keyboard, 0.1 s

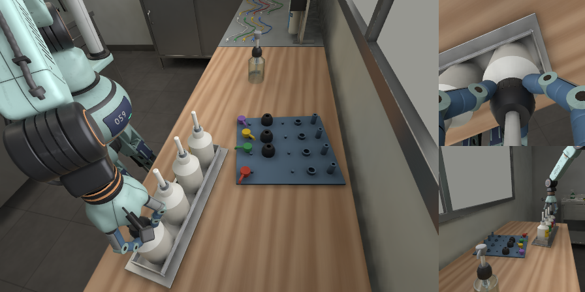R -200 410 170, -1 100 0, -95 -1 -32, 35, tips 0 -25 146, 25 6 146, -17 20 146. Base. Camera 556, -7 73 68, 100 10 0

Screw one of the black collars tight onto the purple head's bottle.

> r1 x2 thumb 0 -7 2 index 10 1 3 middle -6 9 3
